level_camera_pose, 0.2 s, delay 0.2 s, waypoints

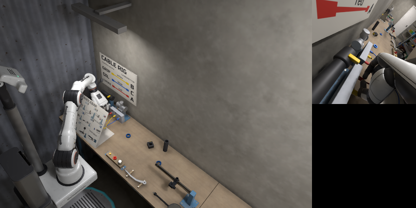R -342 1394 1406, -6 99 8, 74 10 -67, 0, tips 26 53 155, 26 79 157, 9 64 90, -15 61 80, -31 59 73. Base. Camera 1439, 5 68 74, 100 -8 0
R415849601494599508574510433000t500500500i500500500m500500500r500500500l500500500 B500500500

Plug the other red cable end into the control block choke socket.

R414849601494599508574510433000t500498500i500501500m500499501r500500499l500500501
